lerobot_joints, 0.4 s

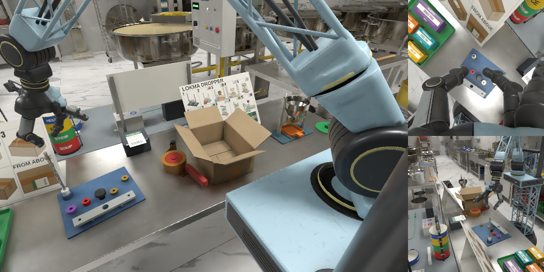R joints -43 39 2 87 -3 35 94, 658 581 1094, 24 22 -95, 68 -73 1, 30, tips 0 -28 176, 30 124 157, 0 25 178, -30 124 157. Torso joints 588. Camera -86 406 1470, 74 -37 -56, -46 -89 -3
{"j1.pos": -43.0, "j2.pos": 38.7, "j3.pos": 2.1, "j4.pos": 87.2, "j5.pos": -3.5, "j6.pos": 35.3, "j7.pos": 93.8, "grip.pos": 20, "thumb_x.pos": 0.0, "thumb_y.pos": -28.1, "thumb_z.pos": 176.0, "index_x.pos": 30.3, "index_y.pos": 124.4, "index_z.pos": 157.3, "middle_x.pos": 0.0, "middle_y.pos": 25.0, "middle_z.pos": 177.9, "ring_x.pos": -30.3, "ring_y.pos": 124.4, "ring_z.pos": 157.0, "t1.pos": 588.3}

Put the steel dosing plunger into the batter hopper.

{"j1.pos": -42.0, "j2.pos": 41.1, "j3.pos": 4.0, "j4.pos": 84.9, "j5.pos": -4.3, "j6.pos": 35.2, "j7.pos": 92.9, "grip.pos": 20, "thumb_x.pos": 0.0, "thumb_y.pos": -28.4, "thumb_z.pos": 175.7, "index_x.pos": 30.3, "index_y.pos": 124.7, "index_z.pos": 157.4, "middle_x.pos": 0.0, "middle_y.pos": 25.3, "middle_z.pos": 178.0, "ring_x.pos": -30.3, "ring_y.pos": 124.8, "ring_z.pos": 156.4, "t1.pos": 588.9}
